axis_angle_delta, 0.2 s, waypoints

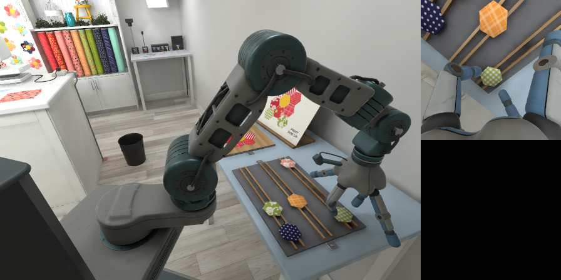R 282 -531 45, 0 0 -100, 62 -79 0, 59, tips 0 -39 158, 124 0 138, 0 39 158, -124 0 138. Base. Camera -216 -325 526, 80 29 -52, 31 -95 -4

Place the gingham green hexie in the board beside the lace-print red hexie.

position: 0.2 0.1 -1.5; thumb: 0.0 0.0 0.0; index: 0.0 0.0 0.0; middle: 0.0 0.0 0.0; ring: 0.0 0.0 0.0
base: 0.0 0.0 0.0
